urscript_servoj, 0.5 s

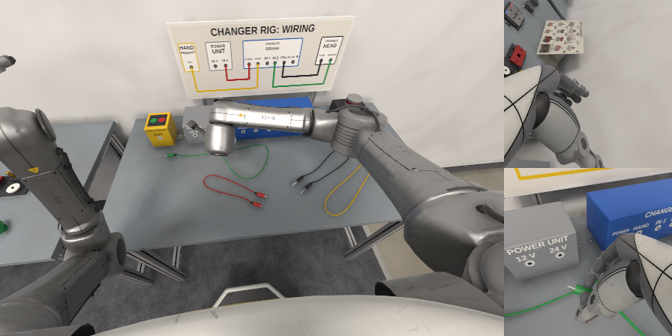R joints 66 24 -68 92 -151 81 -50, 649 74 76, 24 48 -84, 79 -61 -13, 0, tips 18 39 122, 20 61 123, 7 49 67, -11 46 60. L joints 28 17 14 141 -17 -94 119, 557 452 440, 100 -6 5, -8 -95 31, 104, tips 9 10 133, 25 -112 135, 7 -113 135, -11 -113 131. Torso joints 756. Base. Head -7 53. Camera 129 -7 627, 60 -7 -80, -12 -99 0
servoj([1.1476, 0.4256, -1.1866, 1.6024, -2.6398, 1.4091, -0.8718]) # right
rq_move(255) # right
set_thumb([0.018, 0.039, 0.122]) # right
set_index([0.020, 0.061, 0.123]) # right
set_middle([0.007, 0.049, 0.067]) # right
set_ring([-0.011, 0.046, 0.060]) # right
servoj([0.4801, 0.3002, 0.2387, 2.4693, -0.3019, -1.6371, 2.0810]) # left
rq_move(0) # left
set_thumb([0.009, 0.010, 0.133]) # left
set_index([0.025, -0.112, 0.135]) # left
set_middle([0.007, -0.113, 0.135]) # left
set_ring([-0.011, -0.113, 0.131]) # left
set_torso([0.756])
set_base([0.000, 0.000, 0.0000])
set_head([-0.1201, 0.9228])

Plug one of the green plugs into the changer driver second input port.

servoj([1.0891, 0.5713, -1.1459, 1.7150, -2.6155, 1.6168, -0.6076]) # right
set_thumb([0.020, 0.064, 0.109]) # right
set_index([0.024, 0.038, 0.107]) # right
set_middle([0.007, 0.049, 0.068]) # right
set_ring([-0.011, 0.046, 0.061]) # right
servoj([0.4790, 0.2995, 0.2384, 2.4686, -0.3031, -1.6360, 2.0814]) # left
set_base([0.000, 0.000, 0.0001])
